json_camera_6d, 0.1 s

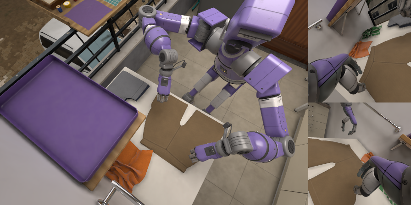R 60 -37 867, -1 40 91, -17 90 -40, 30, tips 16 26 124, 21 69 125, 4 72 125, -12 73 122. L 213 240 752, 2 44 90, 98 -19 7, 30, tips 16 -26 123, 21 -69 125, 4 -72 125, -12 -73 122. Base. Camera 1739, -1 -40 -92
{"right": {"position": [0.060, -0.037, 0.867], "rotation": [0.985, 0.164, -0.059, -0.174, 0.900, -0.400], "gripper": 0.030, "thumb": [0.016, 0.026, 0.124], "index": [0.021, 0.069, 0.125], "middle": [0.004, 0.072, 0.125], "ring": [-0.012, 0.073, 0.122]}, "left": {"position": [0.213, 0.240, 0.752], "rotation": [-0.201, -0.878, 0.434, 0.979, -0.190, 0.069], "gripper": 0.030, "thumb": [0.016, -0.026, 0.123], "index": [0.021, -0.069, 0.125], "middle": [0.004, -0.072, 0.125], "ring": [-0.012, -0.073, 0.122]}, "base": [0.000, 0.000, 0.000]}

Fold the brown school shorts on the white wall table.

{"right": {"position": [0.056, -0.046, 0.885], "rotation": [0.999, 0.042, 0.008, -0.035, 0.912, -0.408], "gripper": 0.036, "thumb": [0.015, 0.021, 0.124], "index": [0.021, 0.072, 0.125], "middle": [0.004, 0.073, 0.125], "ring": [-0.012, 0.073, 0.122]}, "left": {"position": [0.175, 0.233, 0.765], "rotation": [-0.115, -0.889, 0.442, 0.993, -0.108, 0.041], "gripper": 0.036, "thumb": [0.015, -0.021, 0.124], "index": [0.021, -0.072, 0.125], "middle": [0.004, -0.073, 0.125], "ring": [-0.012, -0.073, 0.122]}, "base": [0.000, 0.000, 0.000]}
